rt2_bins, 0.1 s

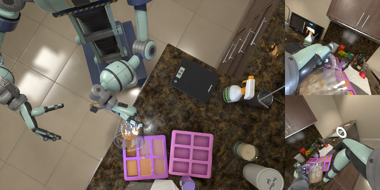R 548 -198 1198, 29 82 -49, 95 -31 4, 96, tips 15 -12 123, 21 106 124, 4 106 125, -13 107 122. L 663 55 1104, 90 0 -44, -9 -98 -18, 0, tips 54 -100 78, 22 -40 59, 5 -43 52, -12 -42 49. Camera 608 105 1921, -10 3 -99, 27 96 1

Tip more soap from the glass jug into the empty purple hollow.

0 128 128 128 128 128 128 0 128 128 128 128 128 128 128 128 128 128 128 128 130 128 127 131 132 127 255 128 128 128 128 128 128 128 128 128 128 128 128
